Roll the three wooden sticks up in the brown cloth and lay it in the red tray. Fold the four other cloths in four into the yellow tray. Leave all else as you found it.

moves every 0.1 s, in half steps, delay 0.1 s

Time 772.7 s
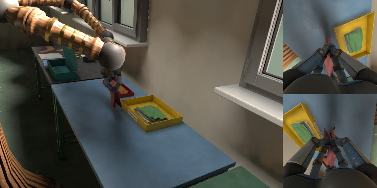C524 R470642584515599508419508558006t500489679i509502677m501514678r485500680e473561477 L462641631515599509556484581002t500509683i510499684m504487681r490499684e377523681

R570498499500474492500 L525500487498474491500e522512482
R567498502500478492500 L531498488500478492500
R565498504500482490500 L536498493500482492500
R564500506502486490500 L544500497502486490500
R566498508502490490500 L551498501503490488500
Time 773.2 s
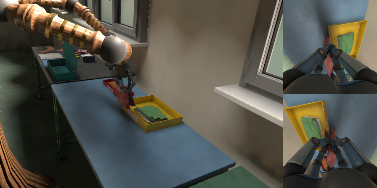C524 R490642585520597511409514539006t500489679i509502677m501514678r484500680e475554475 L472641629520597511535482592002t500509683i510499684m504487681r490499684e381526677

R570498509504494489500 L556498504503494488500
R573498512505494487500e504494509 L561498509505494487500e531512472
R579498515505494485500e505494515 L569498513507494485500e533512470
R582498520508496483500e502498519 L574498516507496485500e533518468
R581500521508496483500 L576500518505496485500e527522469
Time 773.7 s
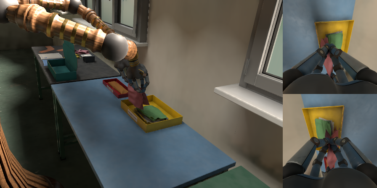C524 R512642589530594516409523533006t500489679i509502677m501514678r484500680e476552476 L490641631530594517527475593002t500509683i510499684m504487681r490499684e388529671

R581500521507496485500 L576500518506496483500e530524465
R579498523507498485500 L575498520508498483500e531524462
R577500523507500485500 L577498523507500485500e531524460
R579506525507500485500 L579506523507500485500e532532454
R580512525509500486500 L580512525507500485500e534536446
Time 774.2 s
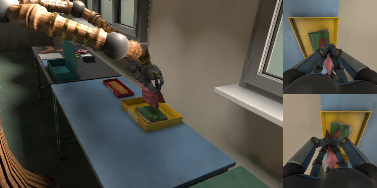C524 R536643596541588522411533532006t500489679i509501677m501514678r484500680e477552483 L513642637541588523521466592002t500509683i510499684m504487681r490499684e396534661

R580516527509500486500 L580516527507500485500
R572524526507502485500 L574524526507502485500
R554530524507502487500 L557530522507502487500
R537530520506500489500 L539530521506500489500
R523532515506500491500 L523530515504500491500
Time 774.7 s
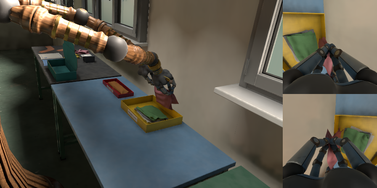C524 R557649603550582527415540535006t500489679i509501677m501514678r484500680e474557494 L534649645550582528517459590002t500509683i510499684m504487681r490499684e405545647

R512532509504500493500 L512530511504500493500
R505524505r516500491 L507524508503500495500
R499516504 L501516504
R498506502
L494500499
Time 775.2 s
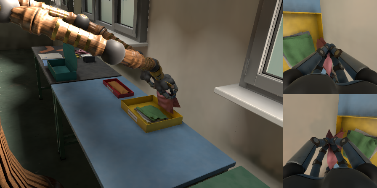C524 R561656605553580529417543535006t500489679i509501677m501514678r484500680e472562500 L538656647553579529515457589002t500509683i510499684m504487681r490499684e407553639

R496496501500500498500 L494498499500500498500
hold
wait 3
R494498501 L494496501
R491496502 L492496500
L492496500
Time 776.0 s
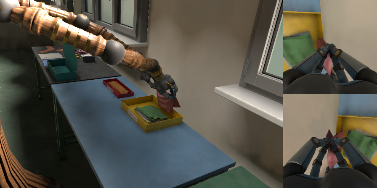C524 R561656605554579529417543535006t500489679i509501677m501514678r484500680e472563500 L538656647554579530515456589002t500509683i510499684m504487681r490499684e406553639

L494496501
hold
hold
hold
hold
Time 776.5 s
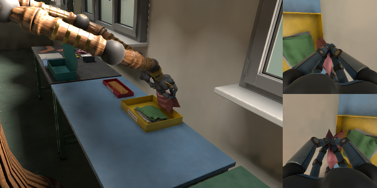C524 R560656605554579529417543535006t500489679i509501677m501514678r484500680e472563500 L538656647554579530515456589002t500509683i510499684m504487681r490499684e406553640

hold
hold
hold
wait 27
R491498496 L489496496
R483496492 L479496491
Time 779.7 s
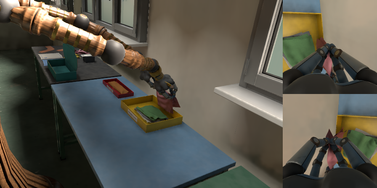C524 R560656605554579529417543535006t500489679i509501677m501514678r484500680e472563500 L538656647554579530515456589002t500509683i510499684m504487681r490499684e406553640

R476496489500500502500 L474496488500500502500e499494506
R472498488e502498492 L472498488e499494506
R474500488 L474498488e497500505
R478500489 L476500489498500502500e497504503
R480506490500500502500 L479506491
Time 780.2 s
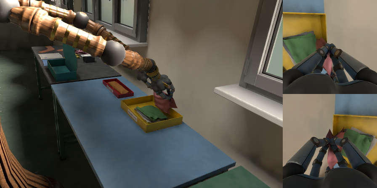C524 R555656603553580529417543535006t500489679i509501677m501514678r484500680e473563494 L532656644553579530515456589002t500509683i510499684m504487681r490499684e404550645

R481510492 L483510494500500502500
R485518493497500503500 L483518492
R485522495 L485522493500500502500
R483524494 L483524494497500503500
R483522492500500502500 L483520494
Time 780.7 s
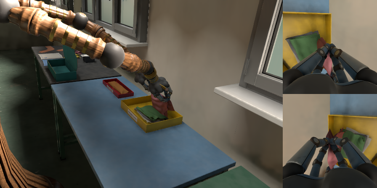C524 R551661600551581528416541535006t500489679i509501677m501514678r484500680e472565492 L528660642552580529516458589002t500509683i510499684m504487681r490499684e403552646

R483518492 L483518492
R483516492498500502500 L481518492500500502500
R483518492 L481518492
R483518494500500502500 L483518492498500502500
R481518494499500504500 L483518494497500503500
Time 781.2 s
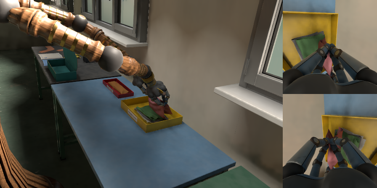C524 R547667598550582527415540534006t500489679i509501677m501514678r484500680e470568491 L524666640550582528517459590002t500509683i510499684m504487681r490499684e402555646

R481518492 L483518494
R483518492498500502500 L481518492500500502500e503510488
R483516492497500503500 L479518491499500504500
R481516492497500503500 L481516492497500503500
R481518492497500503500 L481518492497500503500
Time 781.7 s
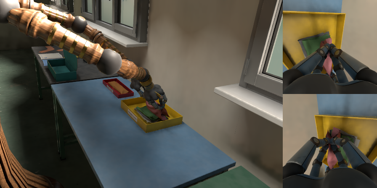C524 R543673596548584526414538534006t500489679i509501677m501514678r484500680e469571490 L520672638548584527518461590002t500509683i510499684m504487681r490499684e401557646

R481518492499500504500 L481516492497500503500
R481516492499500504500 L481516492497500503500
R482516490497500503500e497502512 L481516492499500504500
R482516490497500503500 L481516492499500504500
R481514492497500503500 L480514490497500503500
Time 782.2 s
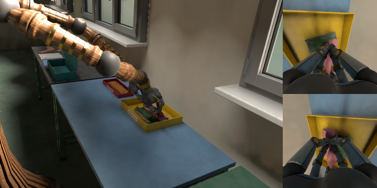C524 R538678594545586525413536533006t500489679i509501677m501514678r484500680e468573489 L516678635545586525519463591002t500509683i510499684m504487681r490499684e400560646

R479514491497500505500 L480514490497500505500
R479514491 L479514491
R480514490497500503500 L479514491497500503500
R482512490497500503500 L479512491497500503500
R483508494499500504500 L483508494497500503500
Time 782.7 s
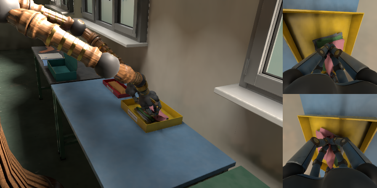C524 R534683591541588523411533533006t500489679i509501677m501514678r484500680e467574488 L511682632541588523521466592002t500509683i510499684m504487681r490499684e399562646

R484506497 L487506495
R489504496498500502500 L491504496
hold
hold
hold
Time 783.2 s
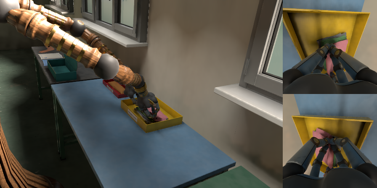C524 R531685589539589521411532532006t500489679i509501677m501514678r484500680e467575488 L509685631540589522521468592002t500509683i510499684m504487681r490499684e398563646

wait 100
Rt500507496i493499496m499492495r513500493 Lt500485493i481501490m496516490r520501490
Rt500494498i507499499m499504498r499500496 Lt500501499i498501497m496500496r502501497
Rt500479501i525499503m499519501r483500499 Lt500522498i518501499m496486497r482501499
Rt500475500i523499502m499522501r476500499 Lt500530497i528501496m496477500r472501496
Rt500478500i524500502m499522502r478500501 Lt500525498i526500499m498473500r471500497
Rt500490500m500512501r488500501 Lt500515498i518500497m500483500r481500497
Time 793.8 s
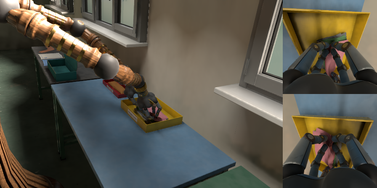C524 R531685589539589521411532532038t500471679i527500678m500528678r472500678e467575488 L509685631540589522521468592030t500527682i522500681m500477678r478500682e398563646

Rt500496500 Lt500504498
Lm500498500r498500499
hold
hold
hold
R496496499 L494496501
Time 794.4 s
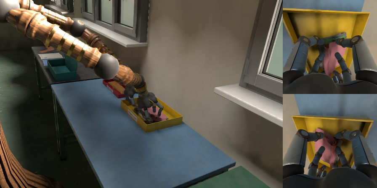C524 R531685589539589521411532532060t500460679i540500679m500540679r460500679e467575488 L509685631540589522521468592060t500539679i540500679m500460679r460500679e398563646

hold
R496494499 L496494499
L496494499
R497494497 L494494501
R497494497 L494494501
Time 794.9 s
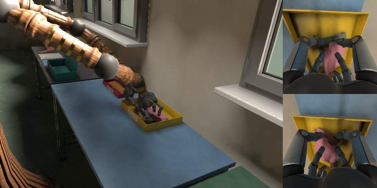C524 R531685589539589521411532532060t500460679i540500679m500540679r460500679e467575487 L508684631540589522521468592060t500539679i540500679m500460679r460500679e398563647

R495492497 L494492499
R495490497 L492490498e507494495
R495488497 L492488500
R493488494 L492488500
R493486494 L490488500
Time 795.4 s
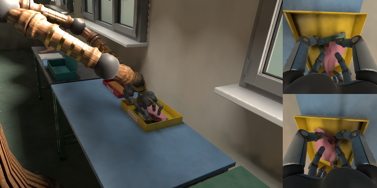C524 R530682588539589521411532532060t500460679i540500679m500540679r460500679e468574485 L507682631540589522521468592060t500539679i540500679m500460679r460500679e398560649

R493484494 L488484499
R493480492 L487480501
R494476491 L485476501
R492474490 L485474501
R490472490 L484472501
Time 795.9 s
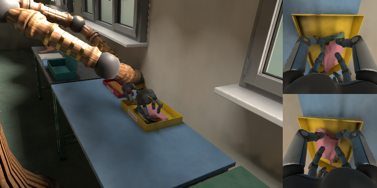C524 R529678586540589521411532532060t500460679i540500679m500540679r460500679e468572481 L504677631540589522521468592060t500539679i540500679m500460679r460500679e397557653

R488470487e509482488 L484470501
R488466487 L484468501
R490466488 L482468500500500502500
R490470488 L482470500e500478510
R492474490 L485472503
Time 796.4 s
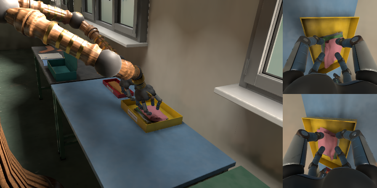C524 R527669582540589521411532532060t500460679i540500679m500540679r460500679e470568475 L500669631540589522522468592060t500539679i540500679m500460679r460500679e394552659

R493480492 L487480501
L494490501
hold
hold
hold
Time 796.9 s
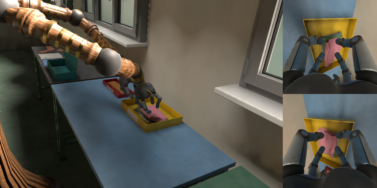C524 R526666581539589521411532532060t500460679i540500679m500540679r460500679e471566472 L499666631539589522522468592060t500539679i540500679m500460679r460500679e393548661

hold
R496496499
L498498500
hold
hold
hold
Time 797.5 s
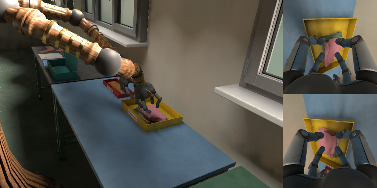C524 R526666581539589521411532532060t500460679i540500679m500540679r460500679e471566472 L499666631539589522522468592060t500539679i540500679m500460679r460500679e393548661

R498496491t500495500i505500500m500505500r495500500 L489492506t500505500i505500500m500495500r495500500
R500492480500498500500t500489500i511500500m500511500r489500500 L478488510500500502500t500511500i511500500m500490500r489500500
R501488467500498502500t500485500i515500500m500516500r484500500 L466482513t500516500i516500500m500485500r485500500
R501486459498498502500t500483500i518500500m500518500r482500500 L460480516497500503500t500517500i518500500m500483500r483500500
R503484458498498502500t500483500i518500500m500518500r482500500 L457480517497500503500t500517500i518500500m500482500r482500500
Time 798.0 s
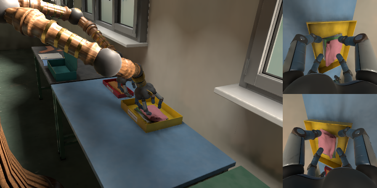C524 R527665576538590521410531531086t500447679i552500679m500552679r448500679e471565468 L494663633538590521522469592085t500553679i552500679m500448679r448500679e391546665

R503486458498498502500t500483500i518500500m500518500r482500500 L457480517497500503500t500517500i518500500m500482500r482500500
R503488458498498502500t500483500i518500500m500518500r482500500 L457482517497500505500t500517500i518500500m500481500r481500500e480478524
R501490455498498502500t500483500i518500500m500518500r482500500 L457484517497500505500t500517500i518500500m500481500r481500500
R501490455497496503500t500488500i513500500m500513500r487500500 L458484516499500506500t500512500i513500500
R501490455e501480478 L456486515499500506500
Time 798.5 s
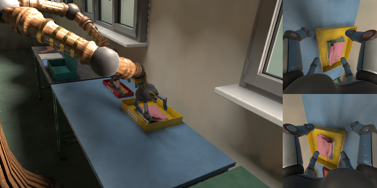C524 R528662563537591520409531528141t500419679i580500679m500580679r420500679e470561457 L482658638535592519523472593141t500581679i580500679m500420679r420500679e383540674

R501490457498498502500i503500500 L456486515497500503500m500497500
R499490457498498502500 L455486517497500503500
R499490455498498502500 L455488517i501500500
R499492455498496502500 L456488515499500504500
R497494454 L454490515497500503500
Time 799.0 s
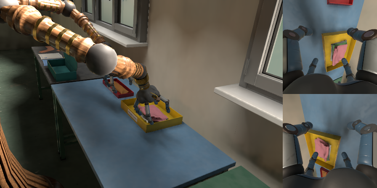C524 R529659551535592520408530525149t500416679i584500679m500584679r416500679e468556447 L470655642532593518524474593149t500584679i584500679m500415679r416500679e375536681

R497494454498498502500 L454490513497500503500
R497494456498496502500 L454490513499500504500
R497492454 L454490515499500504500e481480514
R498494453498498502500 L454492513497500503500e479484514
R496496454498498502500 L456490513497500503500
